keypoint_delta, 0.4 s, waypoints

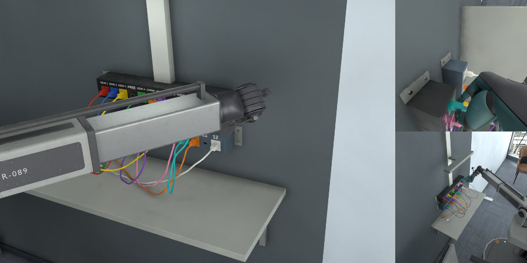R 17 554 1197, -47 -1 88, -3 100 0, 0, tips 11 37 121, 16 64 123, 7 32 70, -8 29 64, -18 31 56. Base. Camera 820, -2 46 89, 100 5 0

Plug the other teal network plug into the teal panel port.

R512463466490516496495525494t502493500i499504500m500500509r500501506l501500506 B500500500
